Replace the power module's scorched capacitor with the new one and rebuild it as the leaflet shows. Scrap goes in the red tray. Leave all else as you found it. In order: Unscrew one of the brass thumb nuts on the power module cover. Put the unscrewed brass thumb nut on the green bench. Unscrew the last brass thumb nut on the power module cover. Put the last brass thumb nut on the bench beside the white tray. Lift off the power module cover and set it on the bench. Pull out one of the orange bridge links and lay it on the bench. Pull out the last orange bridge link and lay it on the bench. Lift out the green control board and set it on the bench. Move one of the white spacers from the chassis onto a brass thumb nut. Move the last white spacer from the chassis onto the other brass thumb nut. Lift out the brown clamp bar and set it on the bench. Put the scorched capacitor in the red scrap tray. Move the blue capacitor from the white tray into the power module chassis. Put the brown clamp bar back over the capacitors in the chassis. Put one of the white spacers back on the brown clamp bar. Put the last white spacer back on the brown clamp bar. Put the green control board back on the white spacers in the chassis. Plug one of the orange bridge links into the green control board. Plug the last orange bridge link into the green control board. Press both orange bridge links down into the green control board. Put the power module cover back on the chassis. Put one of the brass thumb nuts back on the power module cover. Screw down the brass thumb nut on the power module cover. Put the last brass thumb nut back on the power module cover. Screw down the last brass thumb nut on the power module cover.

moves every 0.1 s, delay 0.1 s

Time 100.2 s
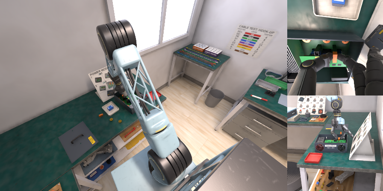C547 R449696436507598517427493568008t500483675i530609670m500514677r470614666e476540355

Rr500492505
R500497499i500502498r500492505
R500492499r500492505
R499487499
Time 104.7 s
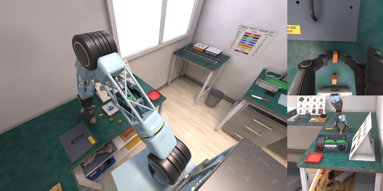C547 R389709372483598493429493570024t500475675i530609670m500523677r470609669e458545346

Ri500512491m500503501r500514490
Rr500510492
Rr500506495
Ri500505496
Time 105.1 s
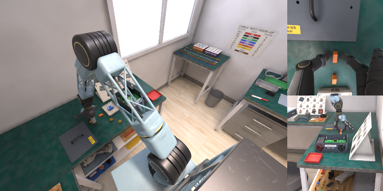C547 R389709372483598493429493570030t500472675i530619662m500526678r470622659e458545346

Ri500505496
Ri500504496r500501499
Ri500503497
R500498500i500503497
R500492500i500505496
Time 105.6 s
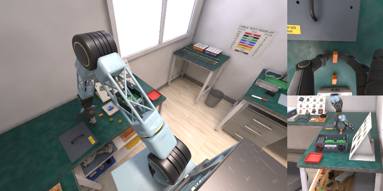C547 R389709372483598493429493570030t500472675i530621660m500526678r470624657e458545346

R500485501
R501484502i500503497
R503488503500501500500
R503494502
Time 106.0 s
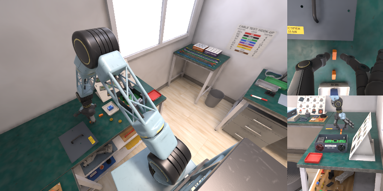C547 R390703373483598493429493570030t500472675i530625657m500526678r470624657e461542344

hold
hold
hold
Rt500496502i500498502m500503501r500499501
Rt500481506i500490508m500519504r500491507
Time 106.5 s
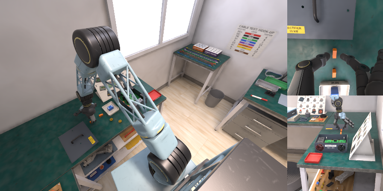C547 R390703373483598493429493570031t500472676i530625657m500526679r470624657e461541344

Rt500458507i500478516m500538505r500479515
Rt500444500i500471518m500555500r500473517
Rt500455496i500475514m500543496r500475514
Rm500529494
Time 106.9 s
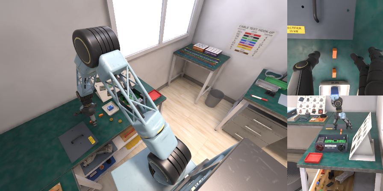C547 R390703373483598493429493570118t500430682i530601673m500571683r470602673e461541344

Rt500484495
hold
hold
R505496504500503499500t500501499i500496500m500497500r500496500
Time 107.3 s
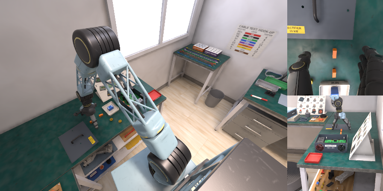C547 R390703373483598493429493570152t500408676i530591678m500590678r470591678e461541344

R511491510500507499500t500506500i500492500m500493500r500492500
R517487515500512499500t500509500i500490500m500490500r500490500
R521485519500515498500t500510500i500490500m500490500r500490500
R525483522501516498500t500509500i500490500m500490500r500490500
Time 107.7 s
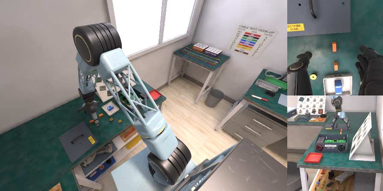C547 R397698379484599496441494581139t500417677i530580678m500579679r470580678e464537341

R528482524500517498500t500508500i500490500m500490500r500490500
R530483525500518497500t500507499i500489499m500490499r500489499
R530486526500518497500t500506499i500489499m500490499r500489499
R530487525500518497500t500507499i500489500m500489500r500489500
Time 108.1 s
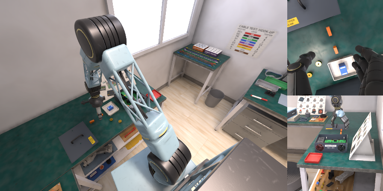C547 R409691390487599500464495593117t500426676i530566678m500566678r470566678e469532338

R531487525499518497500t500507499i500489500m500489500r500489500
R530488526499518497500t500509499i500489500m500489500r500489500e503495495
R530490527500518497500t500509500i500488500m500489500r500489500
R530492528500518498500t500510500i500488500m500489500r500489500
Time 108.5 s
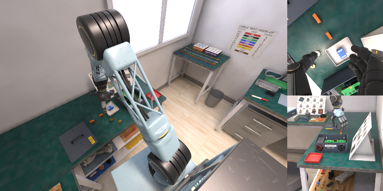C547 R422686401490600502490497600096t500435676i530553678m500554678r470554678e472530337

R530493528499518498500t500510500i500488500m500488500r500488500
R530494528499518497500t500511500i500488500m500488500r500488500
R528495527499518497500t500510500i500488500m500488500r500488500
R528495527499518498500t500510500i500489500m500489500r500489500
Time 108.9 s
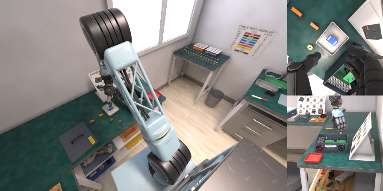C547 R435683413494600502518499598071t500446676i530539678m500540678r470540678e473531339

R529496527498518498500t500511500i500495500m500495500r500495500
R530498528498518498500t500512500i500496500m500496500r500496500
R530499528499518498500t500512500
R531501528499518499500t500503500i500500501m500499500r500499500
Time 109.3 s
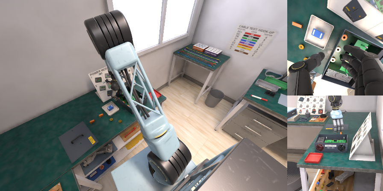C547 R447682425497600501544501590052t500458676i530533678m500533678r470533678e474533344

R529503528499517499500t500503500i500497500m500497500r500497500
R526503525498515499500i500499500m500499500r500499500
R523502522498513499500t500505500
R518501517499510499500t500505500i500501500
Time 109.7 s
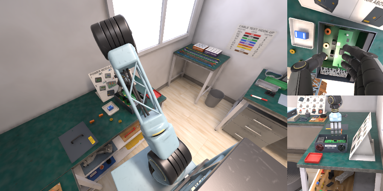C547 R459683436498600498563503578047t500461676i530531678m500532678r470532678e475538351

R513502512500508499500t500501500i500501500
R506501506t500506498i500497499m500497499r500497499
R502500502t500502500i500501500m500501500r500501500
R500500500500500500500i500501500m500501500
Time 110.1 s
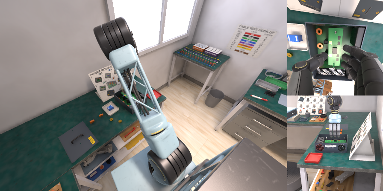C547 R462684439499600498568502573041t500466675i530531678m500531678r470531677e475539353

R500500500
hold
R500501500
R501510499
R502519498
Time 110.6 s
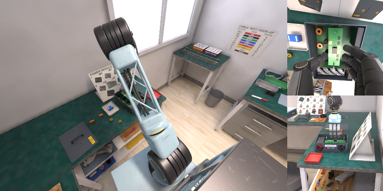C547 R462684439499600498569502573043t500465676i530532678m500532678r470532678e475540354

R501523499
R500521501
R500517501
R500513500
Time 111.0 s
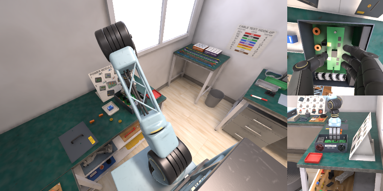C547 R462693439499600498568502573043t500465676i530532678m500532678r470532678e473544358

R500507500
hold
hold
hold
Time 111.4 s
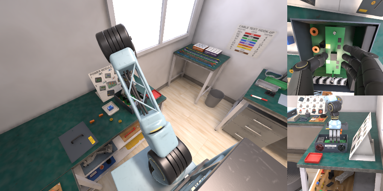C547 R462696439499600498569502573043t500465676i530532678m500532678r470532678e473545359

Rt500503500i500497500m500497500r500497500
Rt500507500i500493500m500494500r500494500
Rt500510500i500490500m500490500r500490500
Rt500512500i500489500m500489500r500489500
Rt500505499i500498500m500498500r500498500
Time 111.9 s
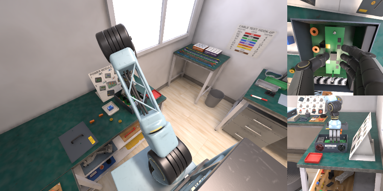C547 R462696439499600498569502573031t500471677i530525678m500525678r470525678e473545359

Rt500513495i500495498m500495498r500496498
Rt500522491i500491496m500491496r500491496
Rt500524490i500489496m500489496r500489496
hold
hold
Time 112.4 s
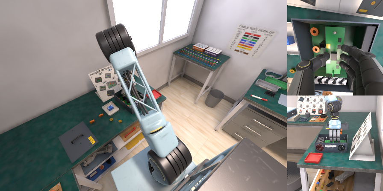C547 R462696439499600498568502573031t500472676i530526678m500526678r470526678e473545359

R500493499
R501486499
R501480499
R501478499
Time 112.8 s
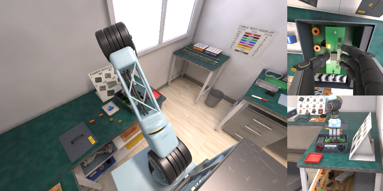C547 R462691439498600498568502573031t500472676i530526678m500526678r470526678e474542357

R501478499
R501479499
R501488499
hold
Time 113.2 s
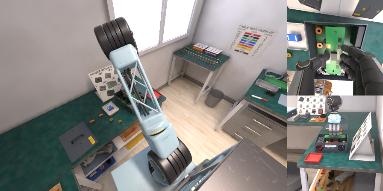C547 R463683439499600498569502573031t500472676i530526678m500526678r470526678e475538353

hold
R500499500
hold
hold
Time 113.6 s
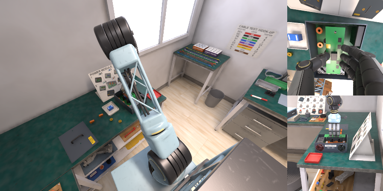C547 R463683438499600498568502573031t500472676i530526678m500526678r470526678e476538353

R500499501
hold
R500499500
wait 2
R491499496
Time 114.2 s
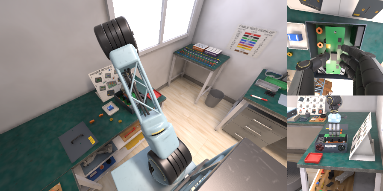C547 R463683439499600498568502573031t500472676i530526678m500526678r470526678e476538353

R480498492
R467496485
R460496479
R457497472501500500500
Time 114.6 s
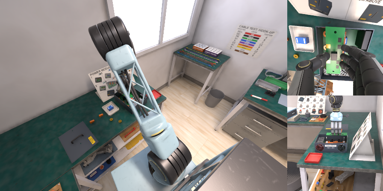C547 R450682433499600498569502573031t500472676i530526678m500526678r470526678e471538348

R457499468
R456500467
R453501470
R451502476
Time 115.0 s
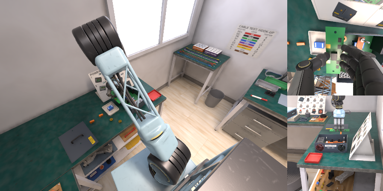C547 R431682419499600499569502573031t500472676i530526678m500526678r470526678e463536338

R449504482500500499500
R447506488e470516489
R445509492
R444510495
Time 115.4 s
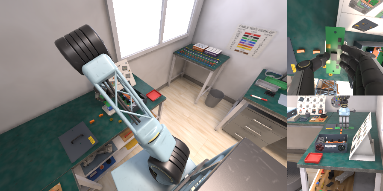C547 R409684413500600499569501573031t500472676i530526678m500526678r470526678e451543334

R446513497
R448519497501500501500
R452525498
R460530497501500500500
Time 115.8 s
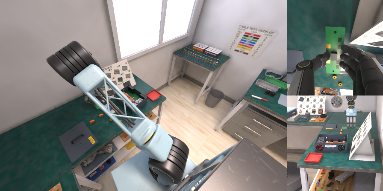C547 R389691412500600499569500573031t500472676i530526678m500526678r470526678e442552334

R469534495
R480533495
R490528497
R497521499
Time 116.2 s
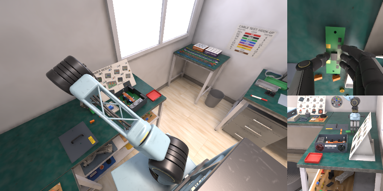C547 R377706410501600500569500573031t500472676i530526678m500526678r470526678e431567336

R500514500
R501507500
hold
hold
